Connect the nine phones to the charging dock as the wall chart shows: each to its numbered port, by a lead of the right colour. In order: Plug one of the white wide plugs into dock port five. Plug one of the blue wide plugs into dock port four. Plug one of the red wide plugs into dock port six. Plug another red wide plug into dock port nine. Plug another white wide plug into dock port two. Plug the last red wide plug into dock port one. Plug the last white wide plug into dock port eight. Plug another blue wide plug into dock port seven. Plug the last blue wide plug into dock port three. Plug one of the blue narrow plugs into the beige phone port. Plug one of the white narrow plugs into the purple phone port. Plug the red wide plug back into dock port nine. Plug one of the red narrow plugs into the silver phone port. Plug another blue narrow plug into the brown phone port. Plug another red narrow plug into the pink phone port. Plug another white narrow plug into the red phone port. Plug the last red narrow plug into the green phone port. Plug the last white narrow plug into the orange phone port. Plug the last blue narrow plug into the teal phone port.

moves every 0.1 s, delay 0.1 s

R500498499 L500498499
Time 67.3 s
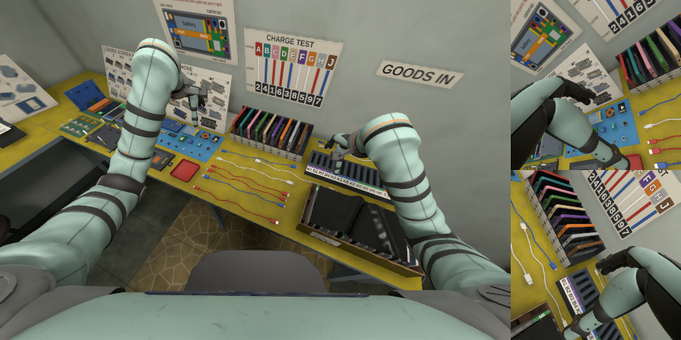C555 R562602334500600500501500600081t513490603i518589604m503590605e605605273 L461585365500600500499500400081t513510603i518411604m503410605e425591302 E501553

R499502499e518487502 L500502499e491498501
R499509499e542468505 L500510499e475495502
R500517499e549459507 L500517499e465492504
R501519499e541460508 L499519499e462487505
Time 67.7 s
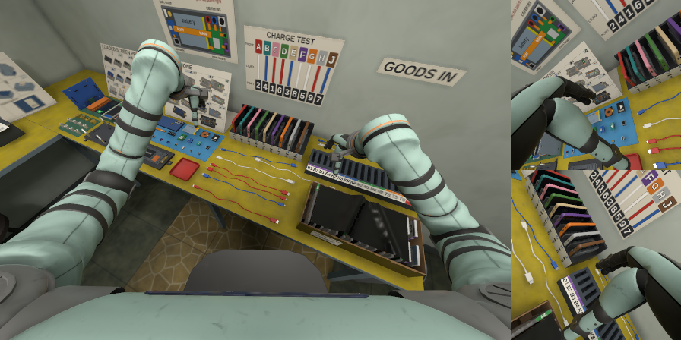C555 R562602333500600500501500600081t513490603i518589604m503590605e619590274 L461585365499600500499500400081t513510603i518411604m503410605e415585302 E501553

R500516499e529464508 L499516499e464481505
R500508499e519466506 L499507499e470472503
Re511472503 L498499498e480472500
R500496498 Le491484499
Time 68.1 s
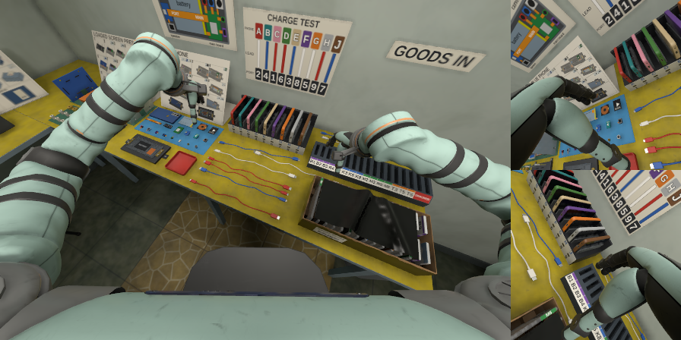C556 R562601330500600500501500600081t513490603i518589604m503590605e628569273 L461584362499600500499500400081t513510603i518411604m503410605e403569300 E501553

hold
hold
hold
E501494
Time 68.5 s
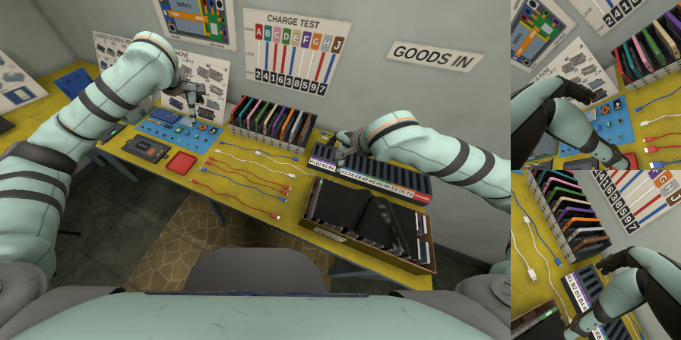C556 R562601330500600500501500600081t513490603i518589604m503590605e628569274 L460584362500600500499500400081t513510603i518411604m503410605e402568301 E501553

E506477
E510458
E512453
E509466
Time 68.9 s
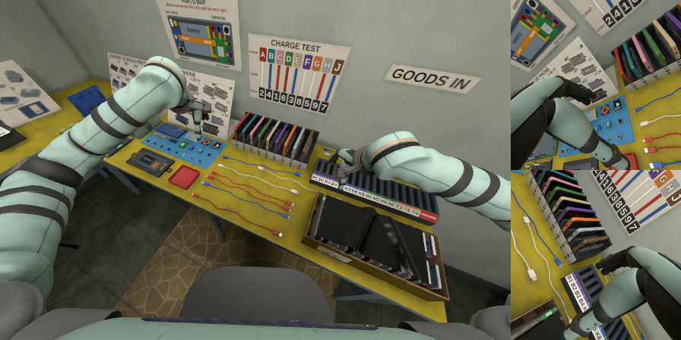C550 R564602327500600500504500600081t513490603i518589604m503590605e629570269 L464586362500600500496500400081t513510603i518411604m503410605e404569302 E502547

hold
hold
hold
hold
hold
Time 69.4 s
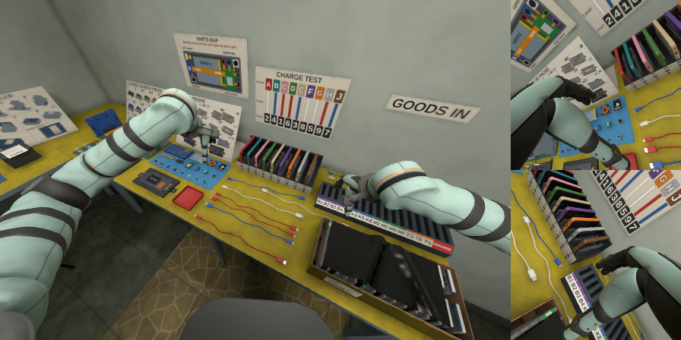C545 R567604325500600500506500600081t513490603i518589604m503590605e630572265 L467587362500600500494500400081t513510603i518411604m503410605e406571303 E503542

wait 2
Ri499500500m500493500
Ri497500500m500474495
Ri496500500m501455478
Ri496500500m502456461
Rm501473463
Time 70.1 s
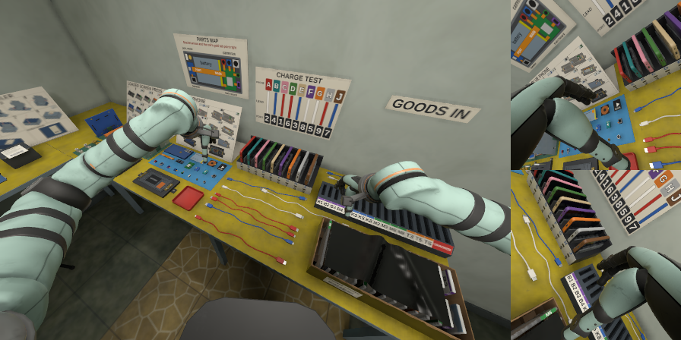C545 R567604325500600500506500600069t513490603i515589604m505554594e630572265 L467587362500600500494500400081t513510603i518411604m503410605e406571303 E503542

Rm501491478
Rm501498494
Rm500499497
hold
B501504499
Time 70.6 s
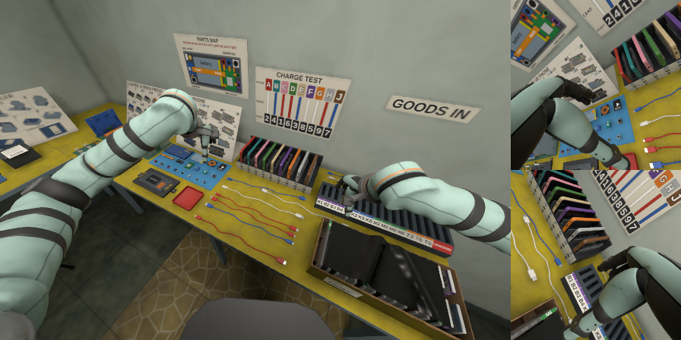C545 R567604325500600500506500600060t513489603i513588604m505537564e630572265 L467587362500600500494500400081t513510603i518411604m503410605e406571303 E503542

B503510496
B505517494
B506523492
B508529489
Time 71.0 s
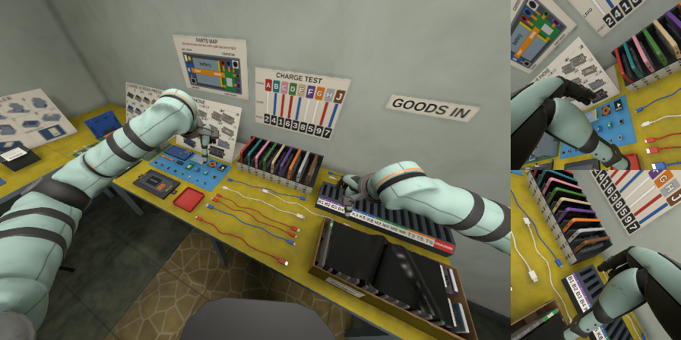C545 R566604325499600500506500600060t513489603i513588604m505536562e627572266 L466587362500600500494500400081t513510603i518411604m503410605e403571304 E503542

B510535487
B512541485
B514546483
B515551481
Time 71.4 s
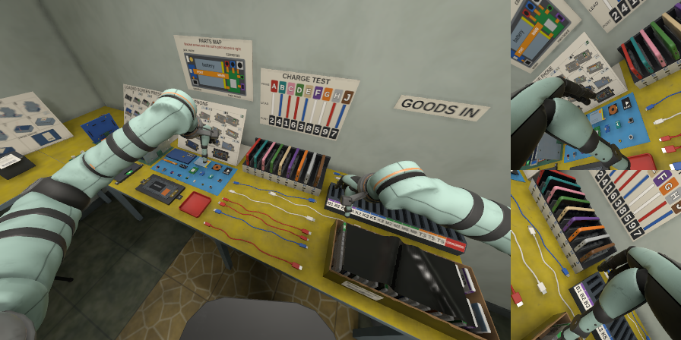C545 R566604325500600500506500600060t513489603i513588604m505536562e629572266 L466587362500600500494500400081t513510603i518411604m503410605e405571303 E503542

B516555480
B517559479
B518562477
B519564476
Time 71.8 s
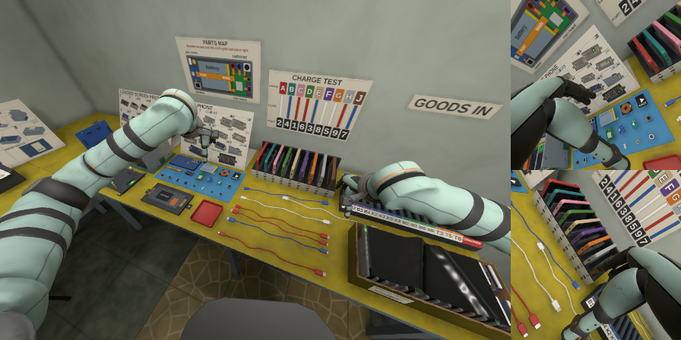C545 R566604325500600500506500600060t513489603i513588604m505536562e629572266 L467587362500600500494500400081t513510603i518411604m503410605e405571303 E503542

B520567476
B520568475
B520569475
B520569475
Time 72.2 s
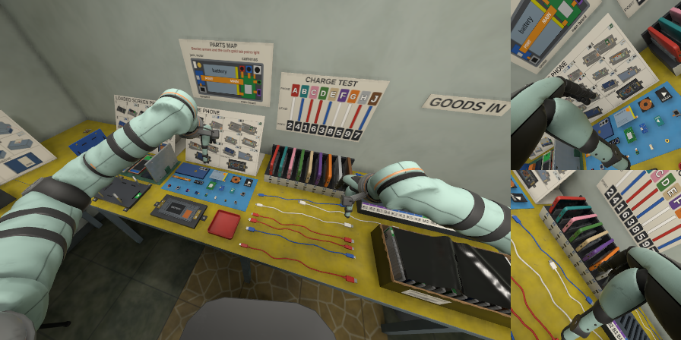C545 R567604325500600500506500600060t513489603i513588604m505536562e630572266 L467587362500600500494500400081t513510603i518411604m503410605e405571303 E503542

B521568475
B520567475
B519565476
B519563477
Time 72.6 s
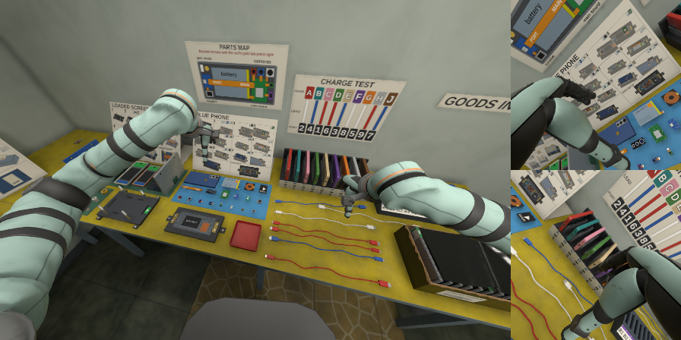C545 R567604325500600500506500600060t513489603i513588604m505536562e630572265 L467587362500600500494500400081t513510603i518411604m503410605e406571303 E504542

B518559478
B516556479
B515552481
B514547483
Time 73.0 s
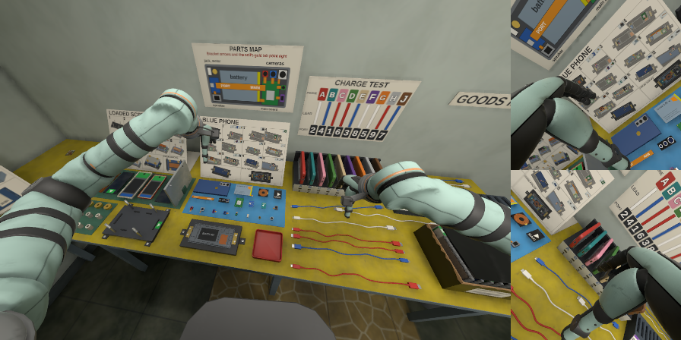C545 R567604325500600500506500600060t513489603i513588604m505536562e628572265 L467587362500600500494500400081t513510603i518411604m503410605e404571304 E504542

B512542485
B510537487
B509531489
B507525491
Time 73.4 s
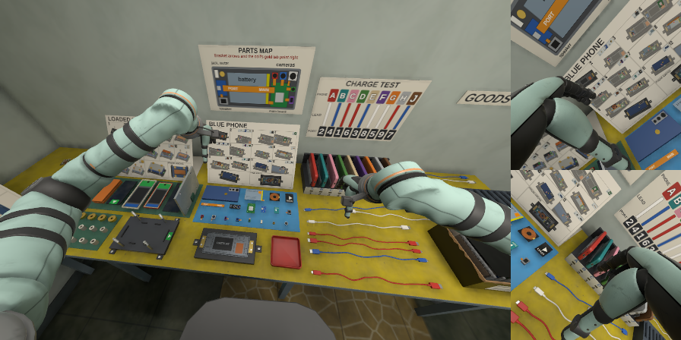C545 R567604325500600500506500600060t513489603i513588604m505536562e629572265 L467587362500600500494500400081t513510603i518411604m503410605e405571304 E504542

B505518493
B503512495
hold
hold
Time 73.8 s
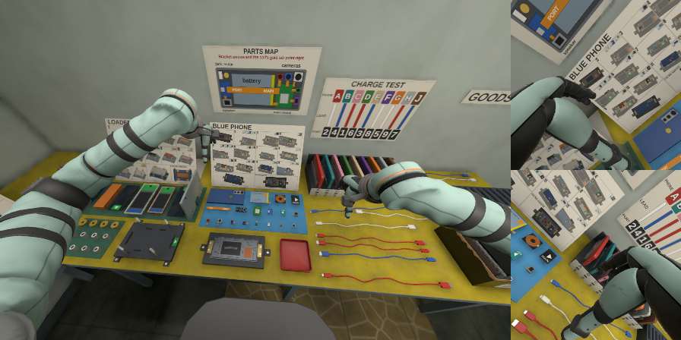C545 R567604325500600500506500600060t513489603i513588604m505536562e631572265 L467587362500600500494500400081t513510603i518411604m503410605e407571303 E504542

hold
hold
hold
hold
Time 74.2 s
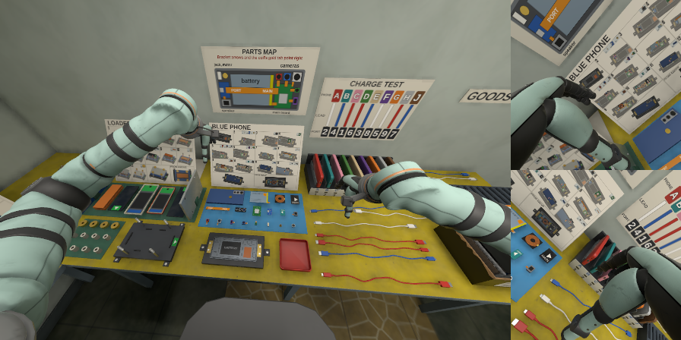C545 R566604325500600500506500600060t513489603i513588604m505536562e629572265 L467587362500600500494500400081t513510603i518411604m503410605e405571303 E503542

hold
hold
hold
E499499
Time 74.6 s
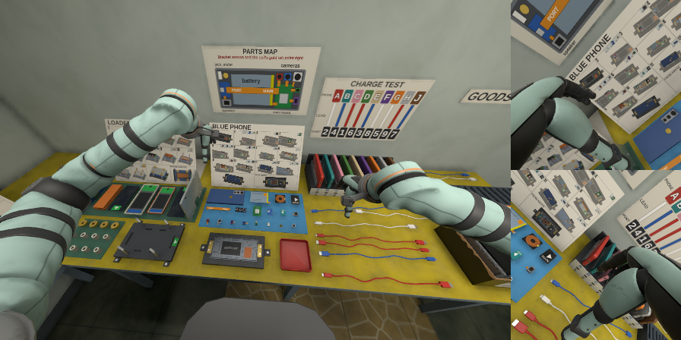C545 R567604325500600500506500600060t513489603i513588604m505536562e630572265 L467587362500600500494500400081t513510603i518411604m503410605e406571303 E503542

E485498
E458495
E425492
E399490
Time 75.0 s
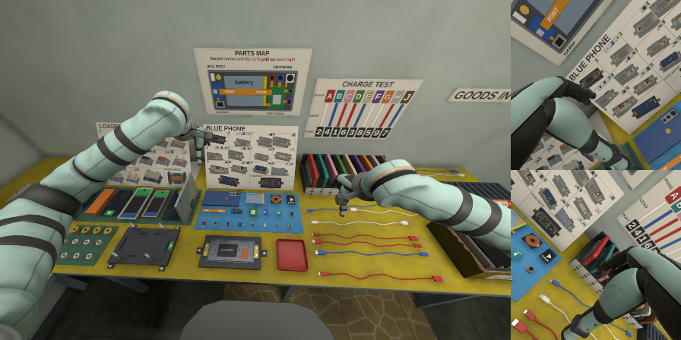C544 R561604329500600500500500600060t513489603i513588604m505536562e628572273 L459587359500600500500500400081t513510603i518411604m503410605e401571297 E500541

E390489
E400490
E429493
hold
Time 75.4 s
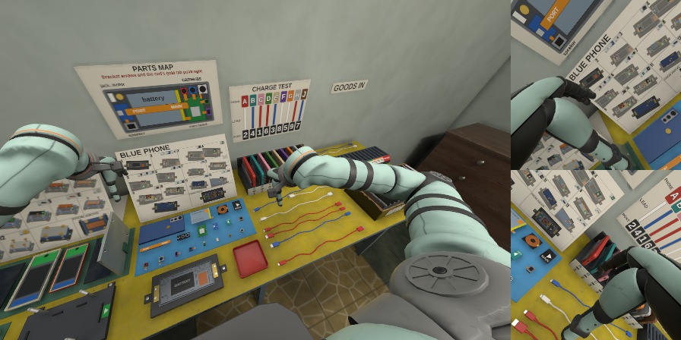C541 R509605343500600500453500589060t513489603i513588604m505536562e594573325 L405588323500600500546500411081t513510603i518411604m503410605e383572241 E472538

hold
hold
hold
hold
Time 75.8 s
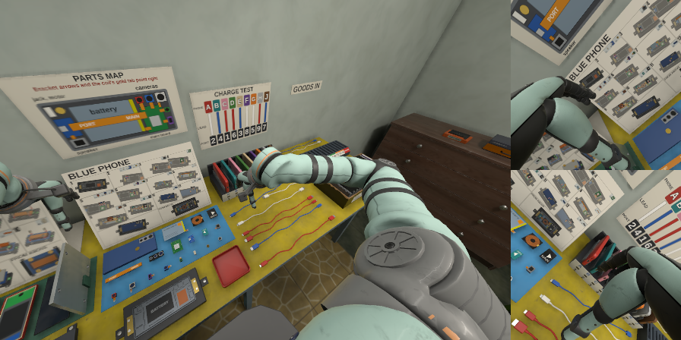C541 R499605343500600500446500584060t513489603i513588604m505536562e586573333 L397588314500600500554500416081t513510603i518411604m503410605e383572230 E467538

hold
R501500500i500499500 L500499497m500501500
R505506507499500502500t500506501i500494501 L500504488502500497500t500494501i500506501m500506500
R511513515497501504500t500509499i500489494 L500509477505500493500t500489501i500511501m500512500
R517520522496501506500t500512495i500490491 L499514467507499490500t500489501i500512501m500512500
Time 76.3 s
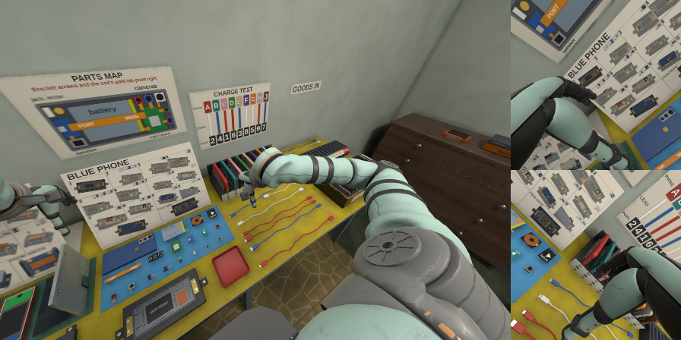C541 R501607346498600498446500584054t513492604i513582606m505536562e587574331 L397590310503600502554500416081t513507604i518415605m503414605e382573227 E467538

R521525528496501508500t500513488i500492488 L498518459508499487500t500488500i500511500m500512500
R523528532496501509500t500512488i500493489 L498520455509499486500t500489500i500511500m500512500e503524437
R523529533495501509500t500511491i500490494 L498522454509499486500t500488500i500511500m500512500e510524434
R523530534495501509500t501511496i501490497 L498523454509499486500t500488500i500511500m500512500e517522433
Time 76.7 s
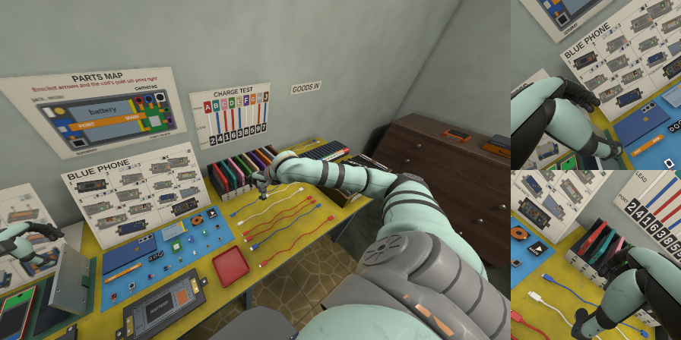C541 R509619359486599491447500585032t513508593i513569593m505536562e598577323 L397598294522596515556501417051t513493605i518429606m504429605e381582204 E467538

R523530534495502509500t501510498i501491499 L499522455509499486500t500489500i500511500m500511500e524521435
R523531534495502509500t501505499 L499520459508500487500t500491500i500506500m500505500e527518443
R523530534495501509500i500496500 L499518464507500489500t500497500i500505500m500504500e529516453
R523530534495501509500i500498500 L499515471505499491500t500497500m500502500
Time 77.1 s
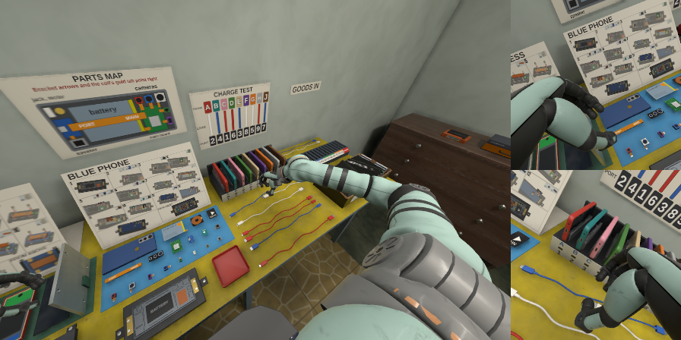C541 R519633374473595483448501586017t514518590i514559592m505536562e602581319 L397607276540587528556501417028t513481605i518440606m504440605e390591176 E467538

R523529534495502509500t500501500 L500511478504499493500t500493498i500507498m500504499
R523527535496502509500t500502500e479528501 L500506488t500498500i500501500m500501500
R522525536496501509500t500503499i501495498m500500499
R519523532496501508500t500501500i500499500m500501500 L500499499500500499500
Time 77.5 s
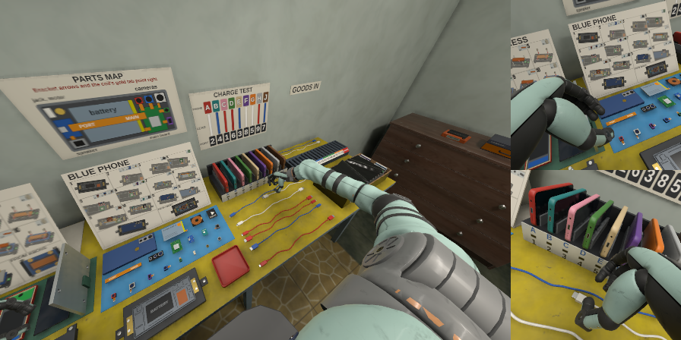C540 R529646390459588476450500587015t514520590i514558592m505536562e596590319 L396612268547582533557501418021t513477604i518444605m504443605e399595164 E467538

R513520526496501507500t500501500i500501500
R502518512497501505500m500500501 L500498499500500500500
R493516500499500503500
R493509497500500502500
